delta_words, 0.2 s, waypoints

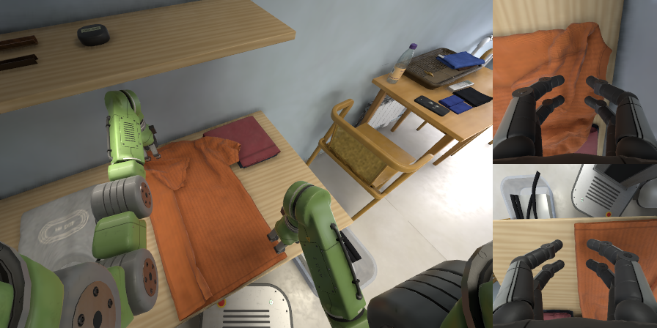R 122 637 178, 0 100 0, -89 0 -46, 36, tips 18 -26 147, 18 26 147, -18 26 147, -18 -26 146. L -372 640 518, -5 99 11, -37 -12 92, 32, tips 18 24 147, 18 -24 146, -18 -25 146, -18 24 146. Base. Head 0 54. Camera 746, 0 81 58, 100 0 0

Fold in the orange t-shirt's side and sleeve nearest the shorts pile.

R right 0 close 1t500500500i500500500m500499500r500500500 L right 3 tipaway 0 open 1t500500500i500500500m500500500r500500500 B500500500
